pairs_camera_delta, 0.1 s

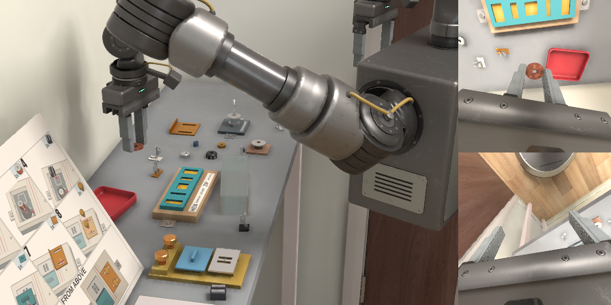R 305 -209 1624, 0 90 43, -61 34 -72, 110. L -176 -21 1427, 1 90 44, -52 38 -77, 29. Base. Camera 1562, -1 -90 -43

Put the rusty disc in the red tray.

R: position x=+0 y=+0 z=+0 | L: position x=-26 y=+28 z=-33 rotation rx=-0.5 ry=-4.6 rz=-2.0 grip=-28 | base forward=+0 left=+0 turn_left=+0.0
